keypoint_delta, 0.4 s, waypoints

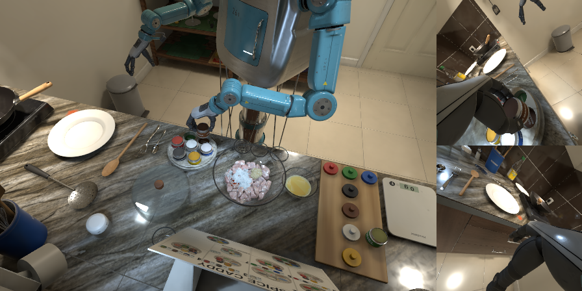R -372 693 1041, 0 100 0, -79 0 -61, 96, tips 15 -12 123, 21 106 124, 4 106 125. L -64 703 657, 0 100 0, 99 0 -12, 43, tips 15 -18 124, 24 -75 125, 6 -76 125. Base. Camera 796, -1 78 63, 100 1 0

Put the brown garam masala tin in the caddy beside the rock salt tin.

R500500500 L500529499486500502514500498t501485497i498509498m500508498 B500500500
